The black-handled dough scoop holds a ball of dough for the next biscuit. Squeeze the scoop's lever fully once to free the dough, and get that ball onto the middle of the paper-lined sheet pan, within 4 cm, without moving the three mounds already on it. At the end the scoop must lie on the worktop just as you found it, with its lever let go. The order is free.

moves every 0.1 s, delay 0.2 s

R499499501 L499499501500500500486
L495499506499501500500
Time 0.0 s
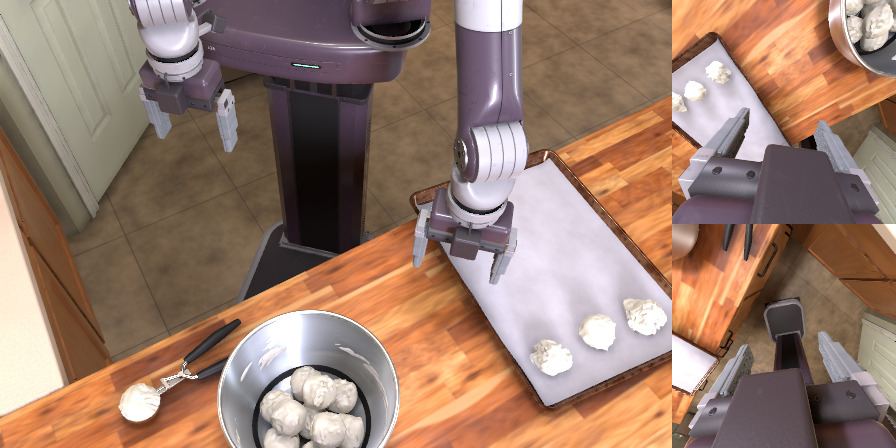C553 R450658407500600501404500527094e439549453 L541675360500600499404500527094e532565406

L488499514498503501500
L476498521497505502500
L464498526496507503500
L455499524495509503500
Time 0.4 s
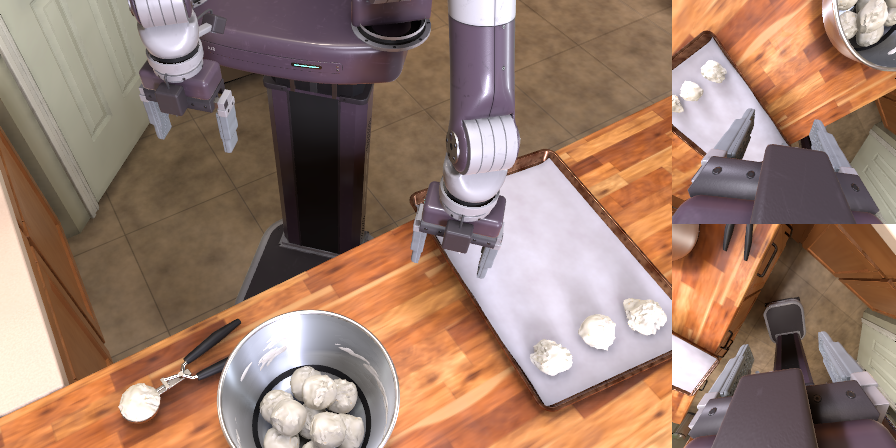C553 R450658407500600501404500527094e439549453 L537675363499600497405499530080e531564408

L450501518495509504500
L447502511495509504500
R500500501 L446503505496509504500
L446504501496509504500
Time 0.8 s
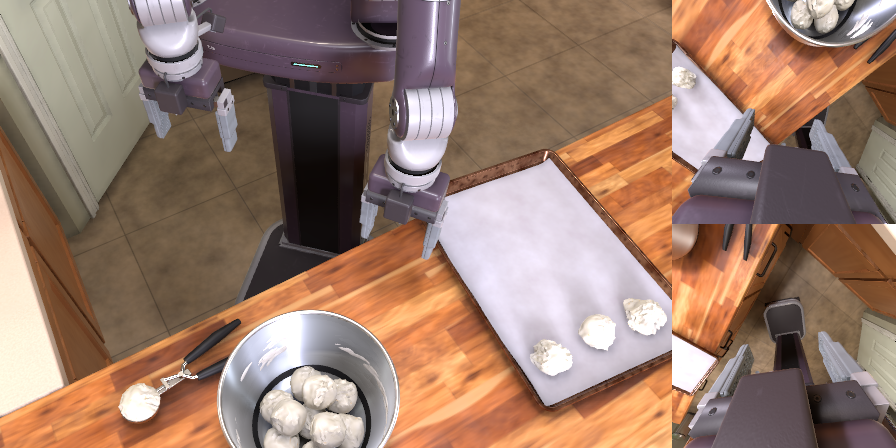C553 R450658407500600501404500527094e439550453 L515676372493599490410498543080e521559414

L446506498495509505500
L447508495495509505500
L447509492495510505500
L448510489495510504500
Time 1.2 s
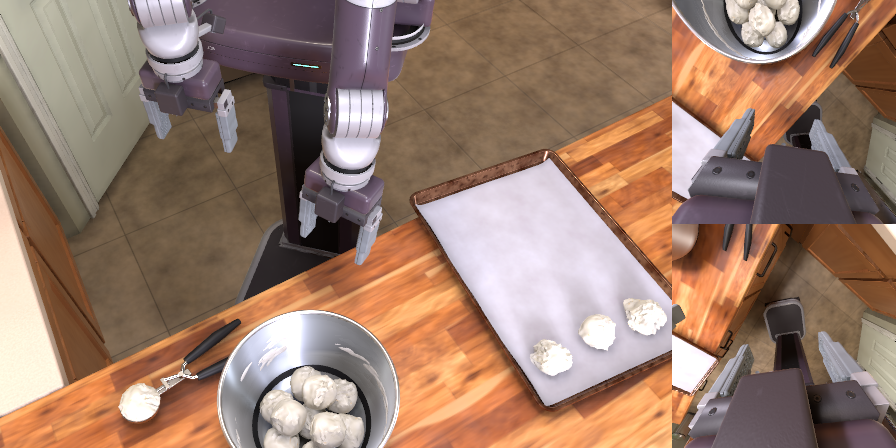C553 R450659407500600501404500527094e439550453 L496679372488598485415497553080e512560414

L449513487494509504500
L451516484494509505500
L452518482495509505500
L456522480495509505500
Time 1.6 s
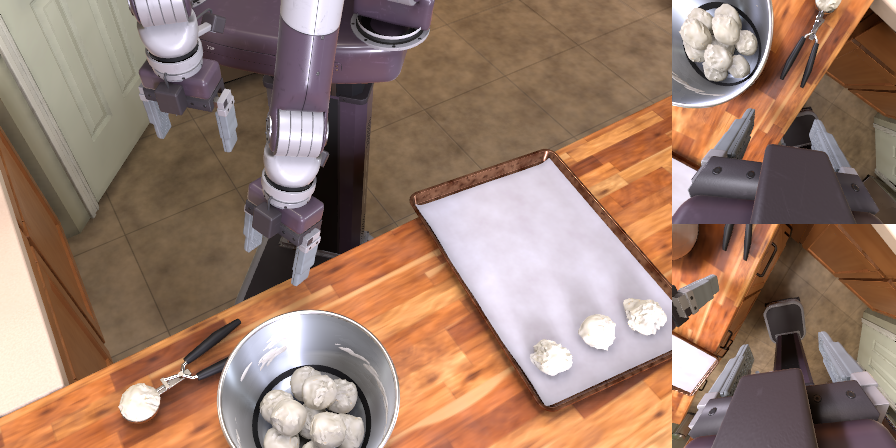C553 R450659407500600501404500527094e439549453 L474684367481596480423498564080e501567411

L459526478494509504500
L465529477494509504500
L470532476495508504500
L477530479496506503500
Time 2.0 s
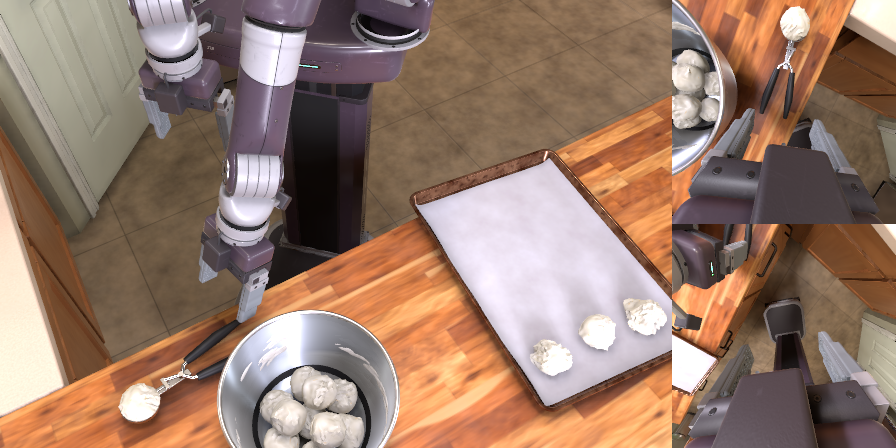C553 R450659407500600501404500527094e439549453 L457695358473594477432499574080e492581406

L485524484
L492514490498501502500
hold
hold
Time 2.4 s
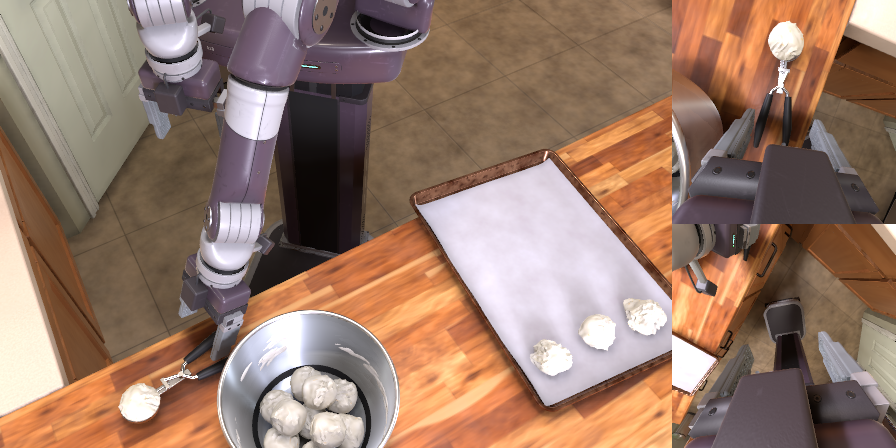C553 R450659407500600501404500527094e439549453 L448707351469592475438500578080e487597401

hold
hold
hold
L500499500
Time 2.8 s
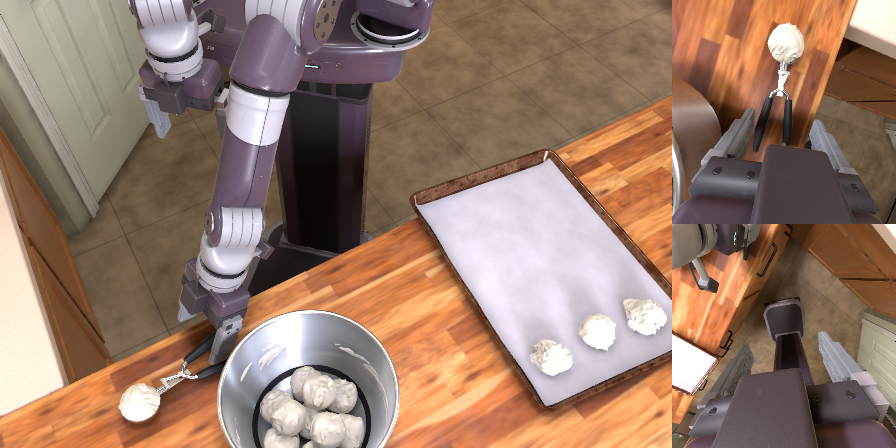C553 R450658407500600501404500527094e439549453 L448708350468591474438500578080e488599401

hold
hold
L500500501
L499508497
L499517493
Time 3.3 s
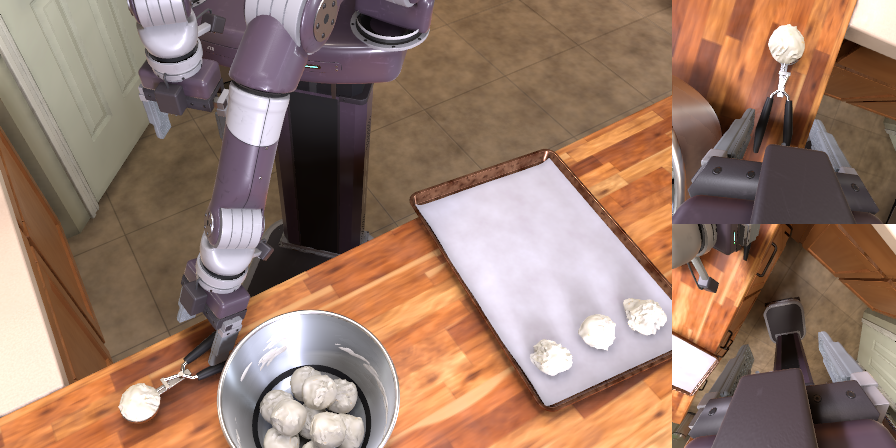C553 R450659407500600501404500527094e439549453 L448708350468591474438500578080e488599401

L499523492501499500500
L499523493
L499521495
L499517498499500500500
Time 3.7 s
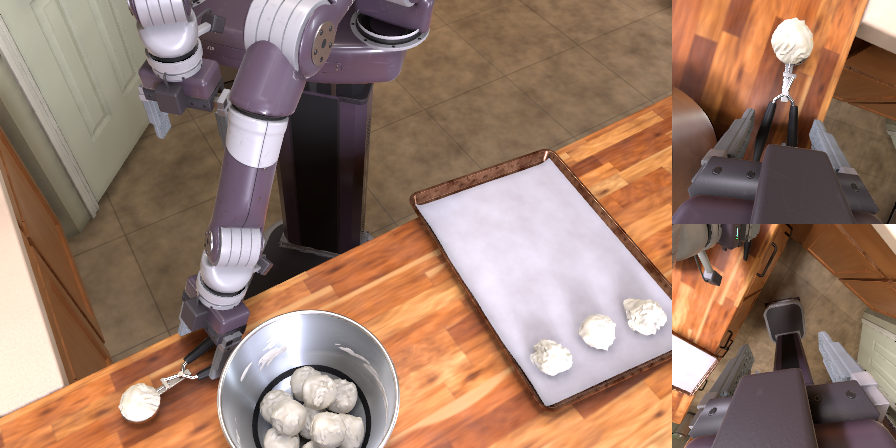C553 R450659407500600501404500527094e439549453 L447715347468592475437499578080e487606398

L500509500
L500502501
hold
L500499501500500500475
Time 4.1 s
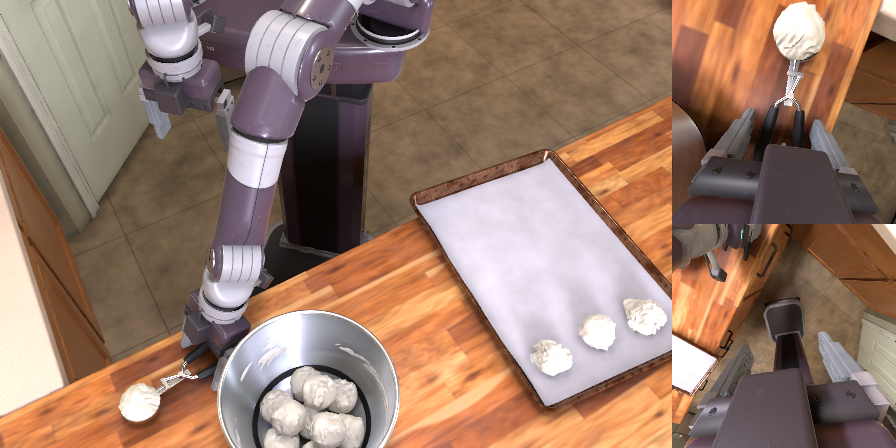C553 R450659407500600501404500527094e439549453 L447722346468592475437500578080e486613397

hold
hold
hold
hold
hold
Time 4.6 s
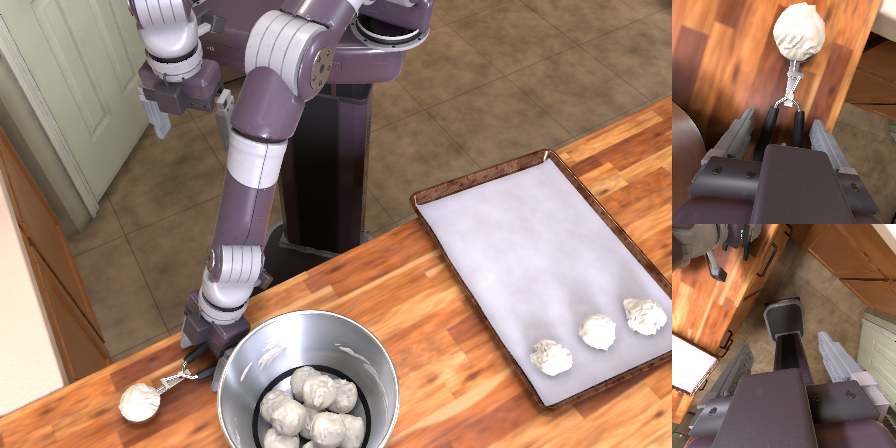C553 R450659407500600501404500527094e439549453 L447721345468592475437500578066e486613397

hold
L501499501500500500490
L501499501500500500490
hold
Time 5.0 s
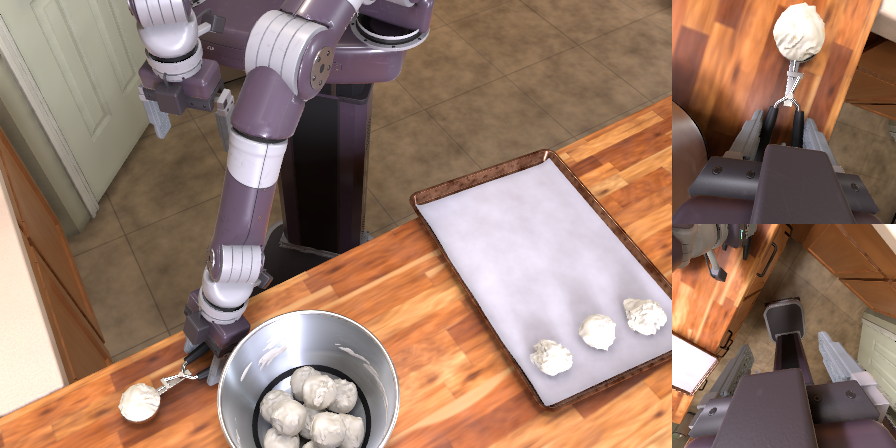C553 R450659407500600501404500527094e439549453 L447721346468592475437500578055e486613397

L500499501500500500490
L500499501500500500490
hold
hold
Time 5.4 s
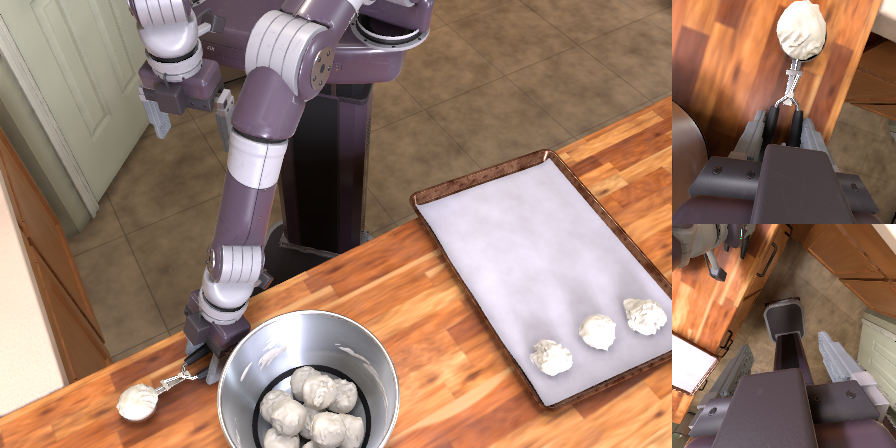C553 R450659407500600501404500527094e439549453 L447721345468592475437500578051e486613397

hold
L500499501500500500490
hold
L500499502500500500490
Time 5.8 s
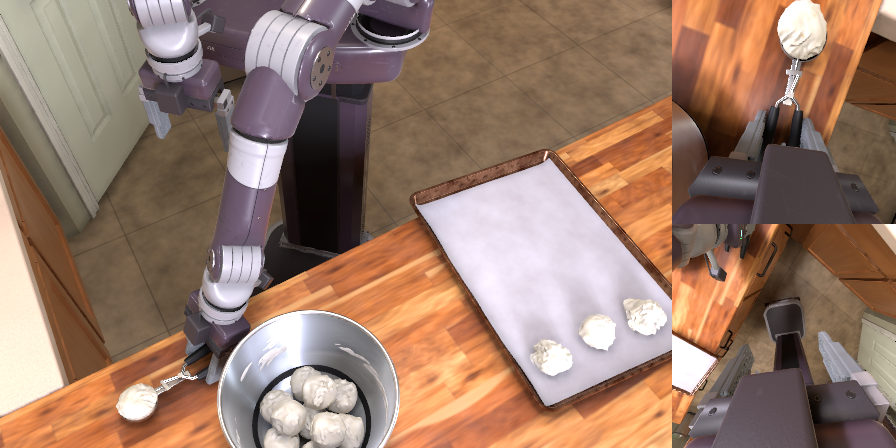C553 R450659407500600501404500527094e439549453 L447721345468592475437500578049e486613397

L500499502500500500490
L500499501500500500490
L501498501500500500490
L501494501500500500490
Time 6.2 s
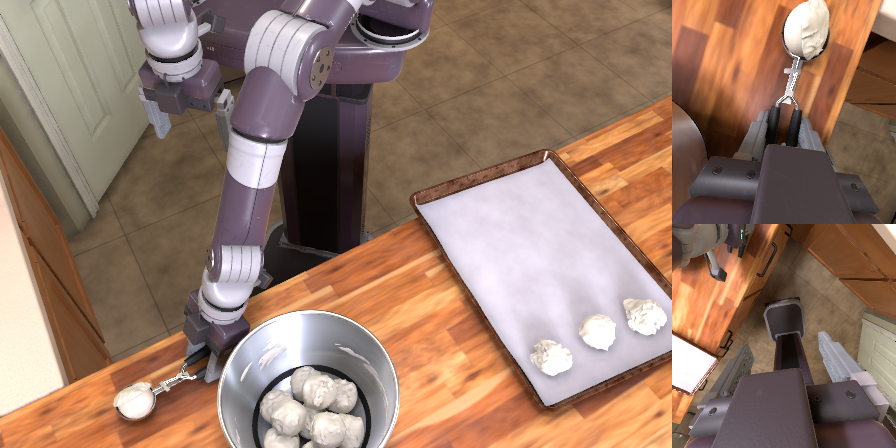C553 R450659407500600501404500527094e439549453 L447721345469592475437500578044e486613397

L500490501499500500490
L500486501499500500490
L501484502
L500484500
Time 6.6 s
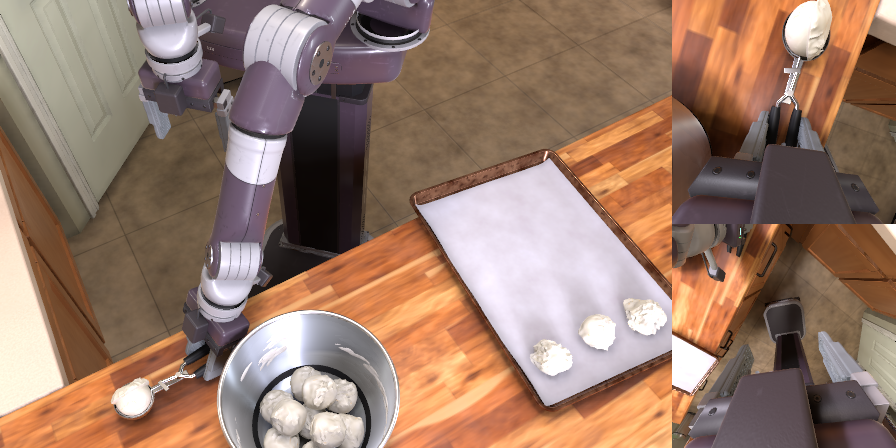C553 R450659407500600501404500527094e439549453 L447719346469592475437500578043e486611397

L500489501
L500494501
hold
L500498501500500501500
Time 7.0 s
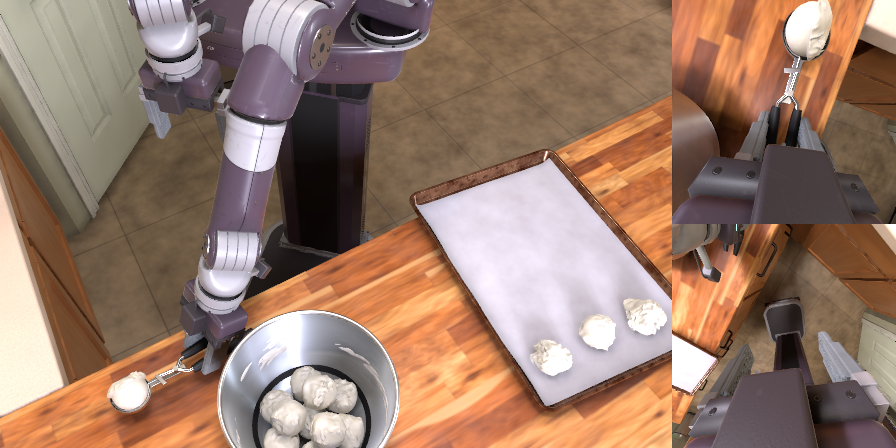C553 R450659407500600501404500527094e439549453 L447714346469592475437500578043e486606397

L500498501
hold
hold
hold
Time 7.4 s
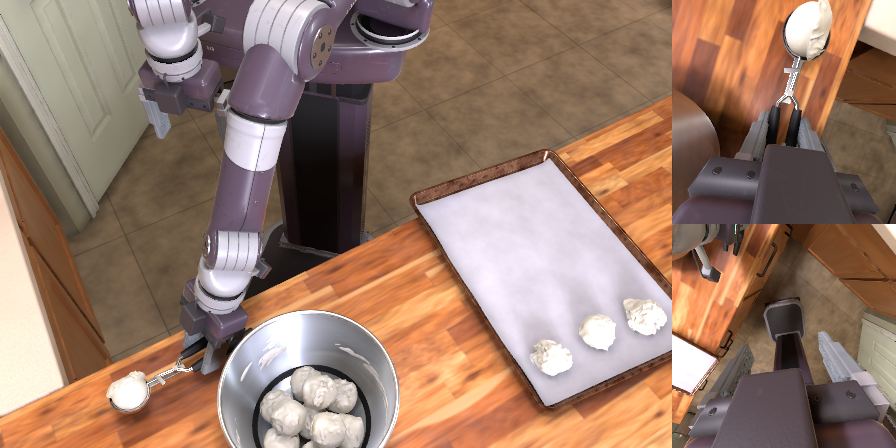C553 R450659407500600501404500527094e439549453 L447714345468592475437500578043e487606397

hold
L500498502
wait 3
L506495507
L513491514
L523486523499501499500
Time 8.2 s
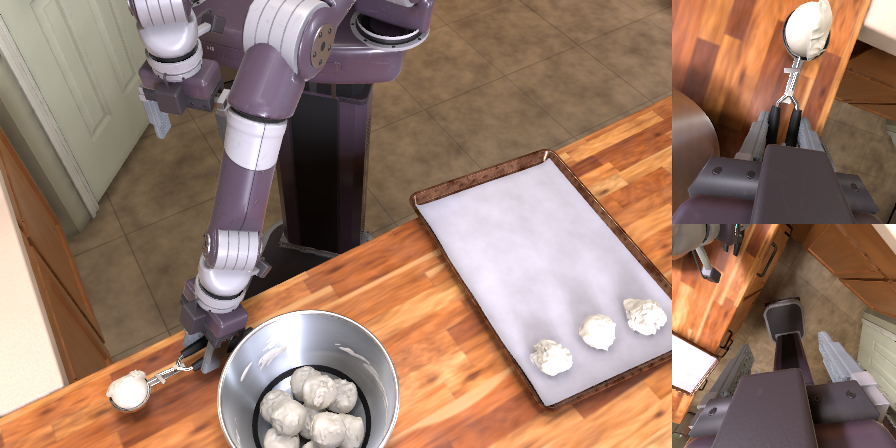C553 R450659407500600501404500527094e439549453 L448713347468592475437500578043e487605398

L531484529500501497500
L539483531500501496500
L545484531500501496500
L548486529500501495500
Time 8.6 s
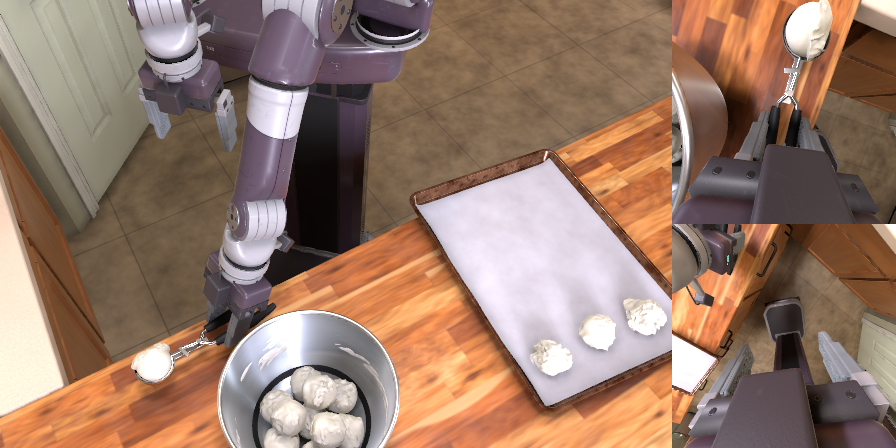C553 R450659407500600501404500527094e439549453 L458708355470592474438502578043e492599404

L550487527501501494500
L551487525501502493500
L551488525500502493500
L552489524500502492500
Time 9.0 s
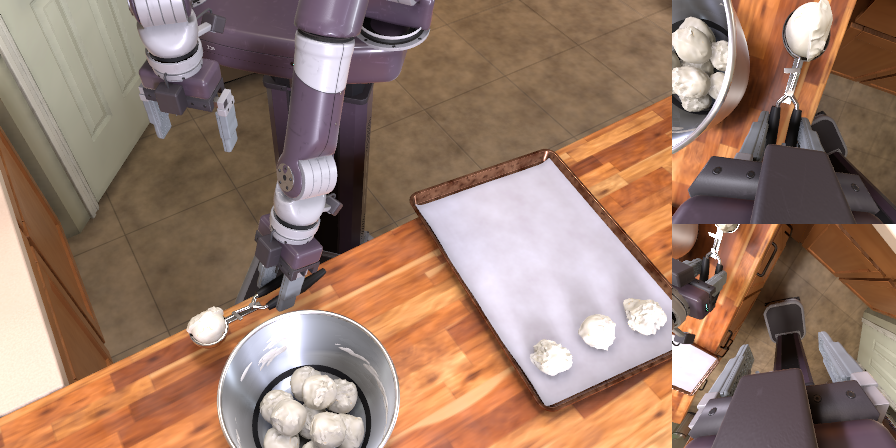C553 R450659407500600501404500527094e439549453 L481702368478594475440507580043e506587415

L553489523500501491500
L553489522500501491500
L554489521500502491500
L555490520500502490500
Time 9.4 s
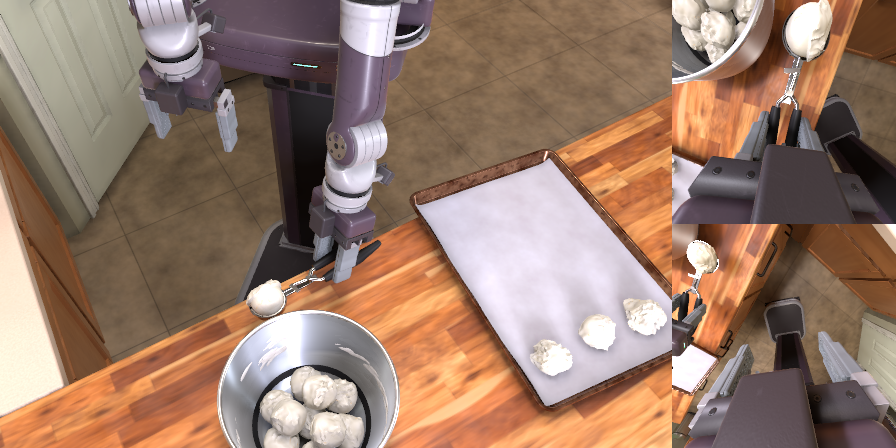C553 R450659407500600501404500527094e439549453 L500697376486596475443513581043e513581421

L554490519499502490500
L554490519499502490500
L555490519500502489500
L555491518500502488500
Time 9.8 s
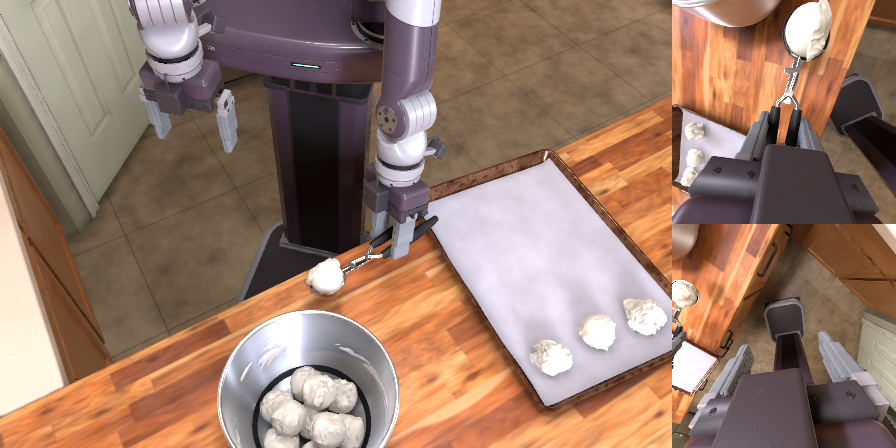C553 R450659407500600501404500527094e439550452 L526693384499597474449522583043e525574428

L556492518500503488500e521490502
L556492517499503487500e521494506
L556492517499502487500e520496506
Re500500499 L556492516499502486500e522496502
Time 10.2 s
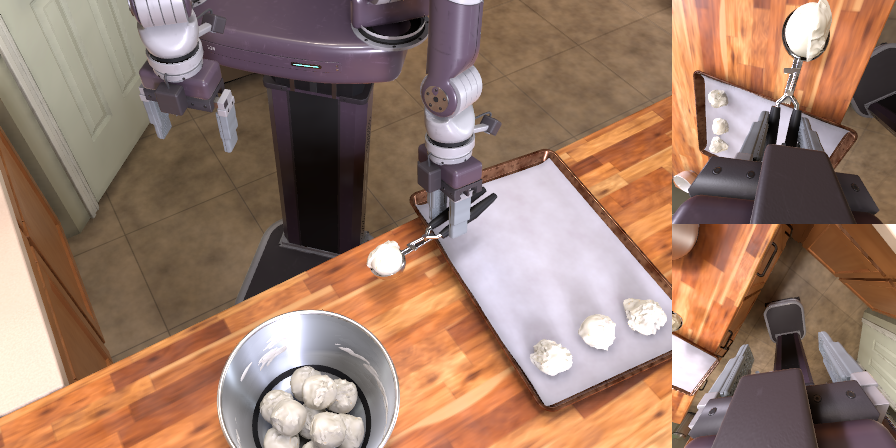C553 R450659407500600501404500527094e439549452 L550689391514595473457530585043e533569430

L556493516500503486500
L557494514499503486500
L557495513499503485500
L557496512499503484500
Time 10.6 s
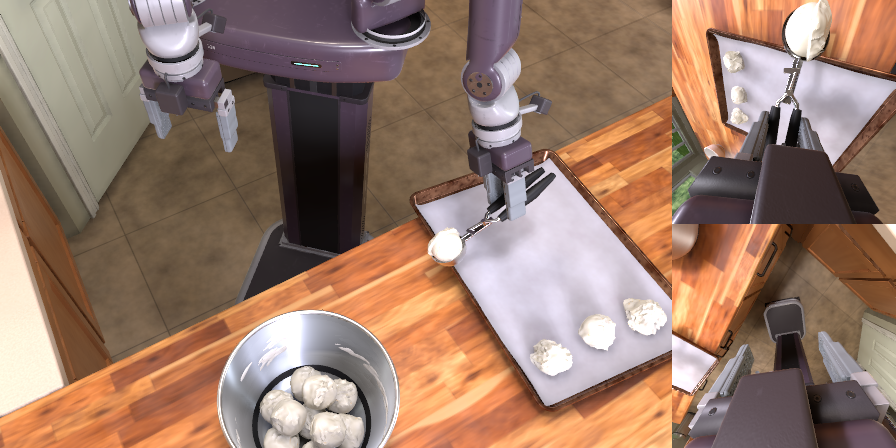C553 R450659407500600501404500527094e439549452 L571687396528592472466537586043e540569432

L557498511499503484500
L558502509499503483500
L556505506499503482500
L545507503499502481500
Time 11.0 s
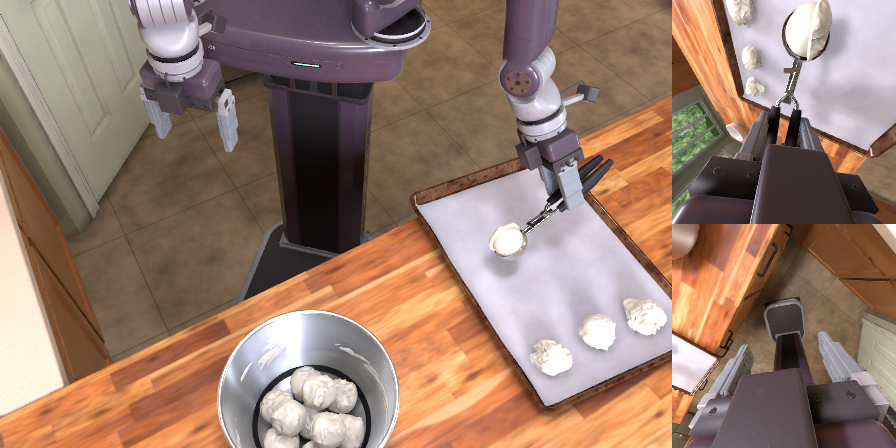C553 R450658407500600501404500527094e439549452 L596687400546583468479544587043e550572434

L530507501499500481500
L509502502499496481500
L491497504500493482500
L483495505500491483500
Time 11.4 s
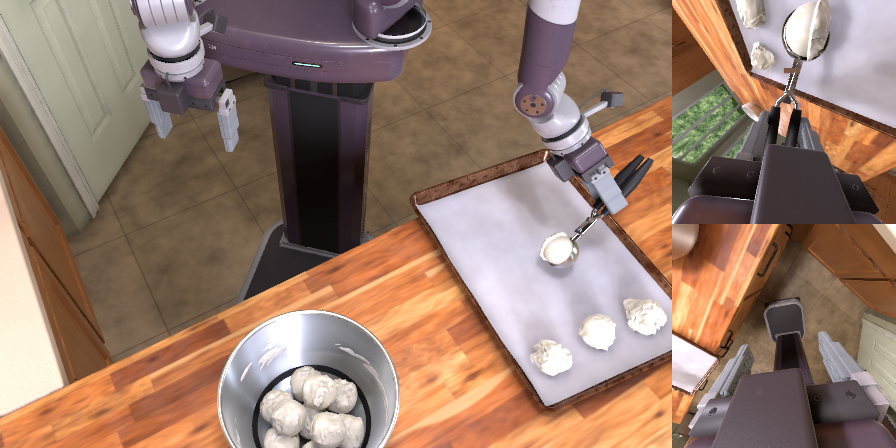C553 R450658407500600501404500527094e439549452 L613690401565568467493549587043e560583432

L482496504500491483500
L483497503500492483500
L483497503500492483500
L482497503500491482500
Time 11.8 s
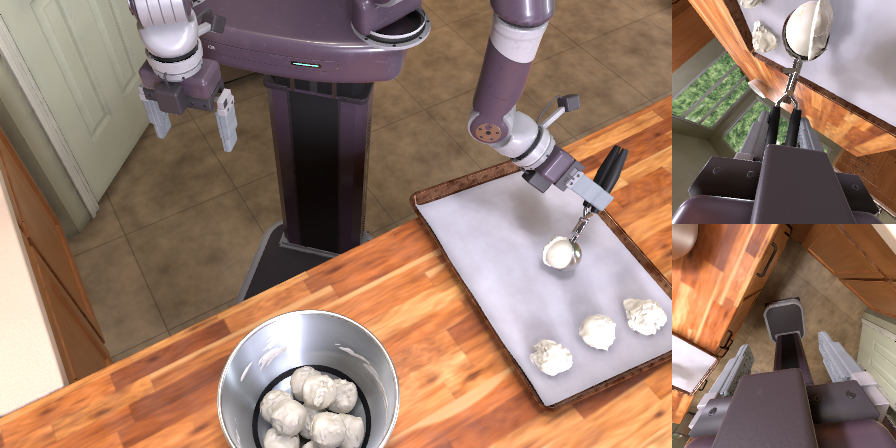C553 R450659407500600501404500527094e439549452 L605689403585547478495550586042e551593421

L481497502500491482500
L480498501499492482500
L480499501499492483500
L481500500500492483500
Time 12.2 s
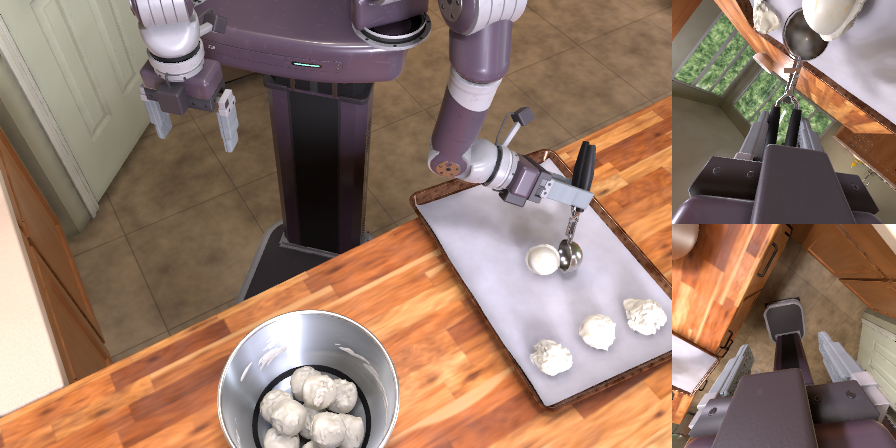C553 R450659407500600501404500527094e439549452 L598688403597523490497552586042e540606411

L482501500500492483500
L483502500500492484500
L485502499500493486500
L489502500500495490500
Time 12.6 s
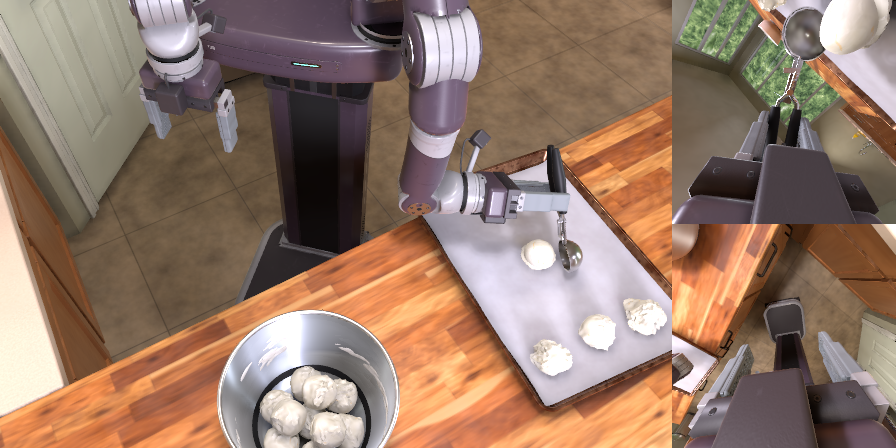C553 R450659407500600501404500527094e439549452 L591689403600502500499552585042e532617406

L492501501499497493500
L496500501499499496500
hold
L500498501500500500500
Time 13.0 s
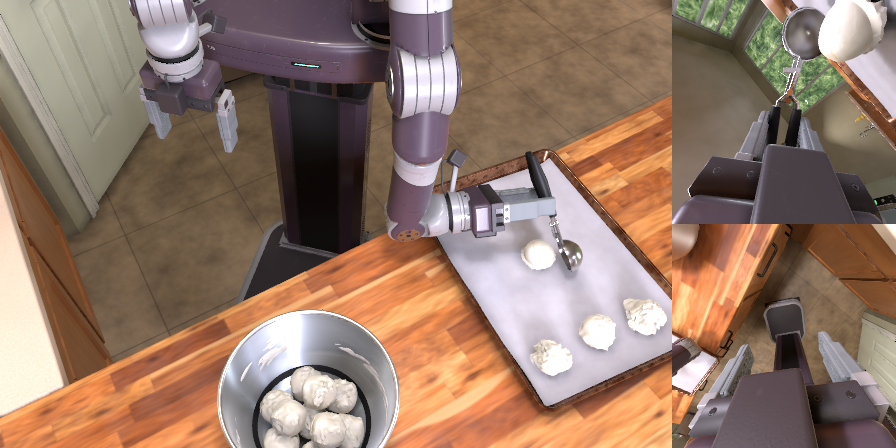C553 R450659407500600501404500527094e439549452 L586690403599488508500553585042e528628403

L499498501
hold
L500497501
L504488502500501502500
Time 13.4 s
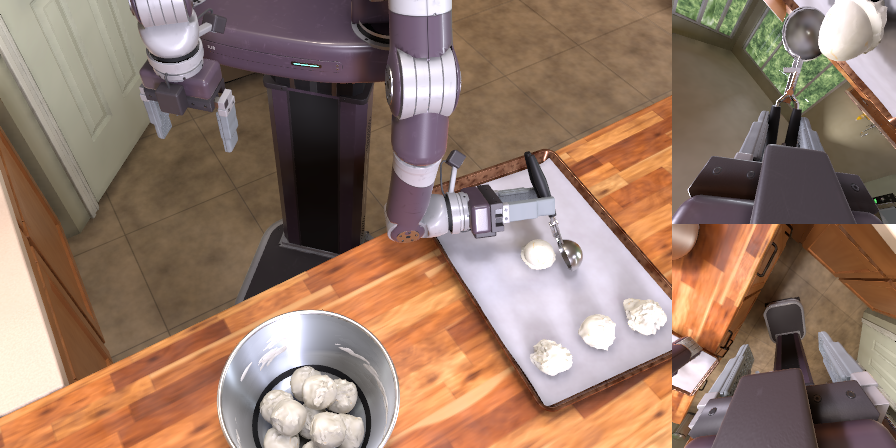C553 R450659407500600501404500527094e439549452 L586690403599488508500552585042e528629403

L506479503500503505500
L501472505500505509500
Re500501500 L493470506500506513500e493446515
Re500502500 L485474504500507515500e488445519
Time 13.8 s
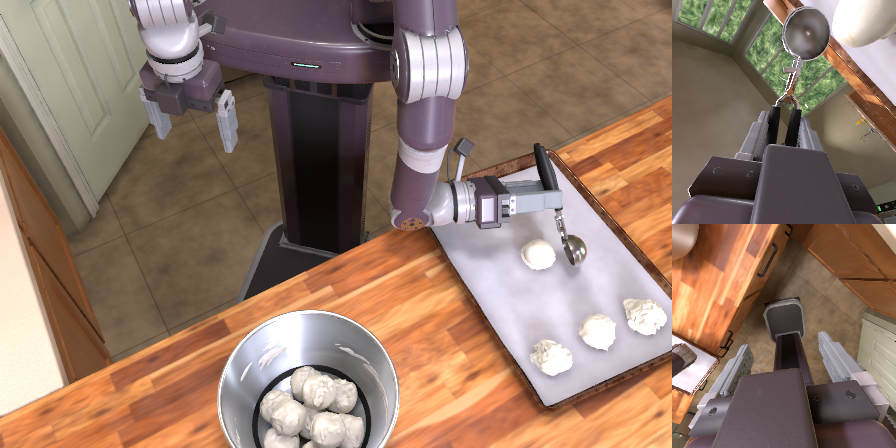C553 R450659407500600501404500527094e439549452 L588684403600493504500552585042e529622404

L481481502500507515500
L479486499500508516500
L479489496500508516500
L478492494501508516500
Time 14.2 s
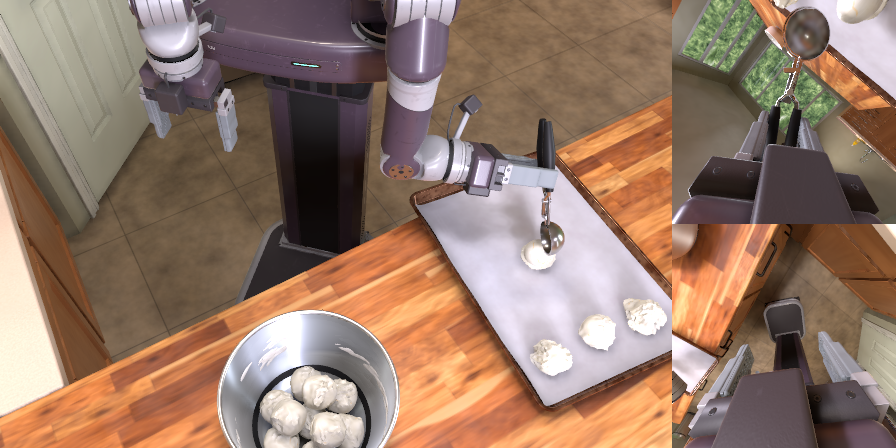C553 R450659407500600501404500527094e439550453 L581675404598519491498552585042e523595413

L477494492501508516500
L477496491500508517500
Re500501500 L476498490500508517500e497471514
Re500500502 L474500489500508517500e497474509
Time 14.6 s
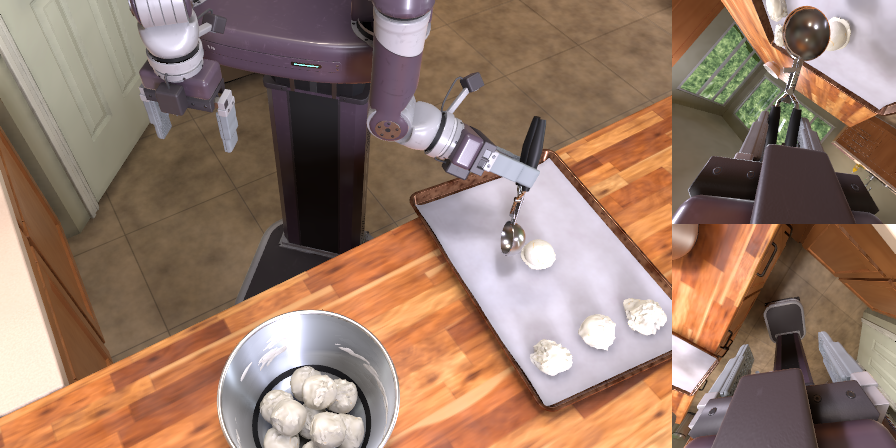C553 R450659407500600501404500527094e439550453 L572672401590539481496550586042e520583419

Re500501501 L473502487500508517500e498477506
Re500500502 L472504485500508517500e499480504
Re500500502 L470506485500508517500e499483500
L467508485500505518500e498487499
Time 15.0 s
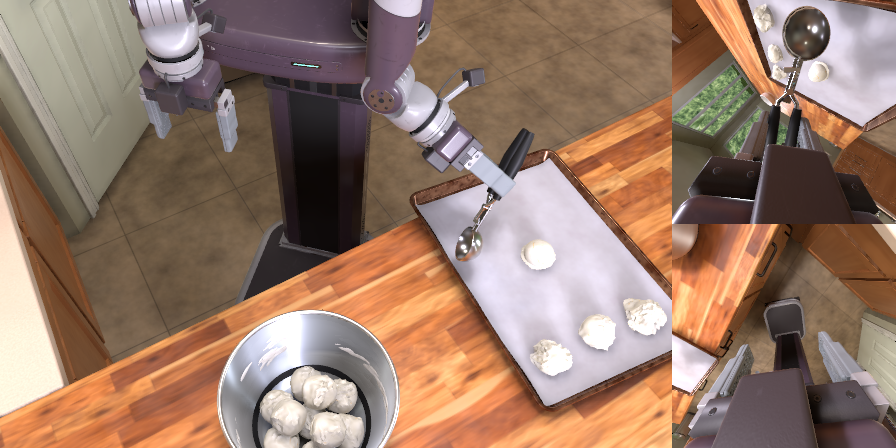C553 R450659407500600501404500527094e439550453 L562673396575560471494549587042e519571424

Re500499498 L465509486500501518500e497489499
L463510487500498519500
L461512488500497519500
L459513488501496519500
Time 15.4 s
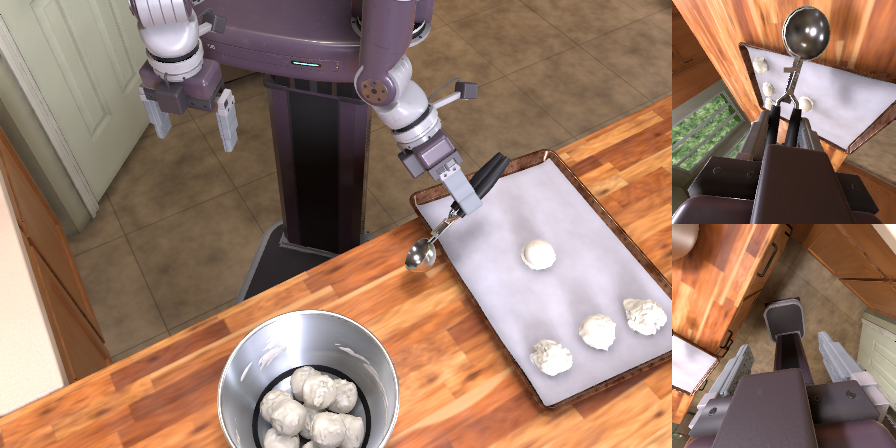C553 R450659407500600501404500527094e439550453 L546678389553579468484546587042e517565424

L457513487501496519500
L454514486500496519500
L453515485500496519500
L450517485501496519500
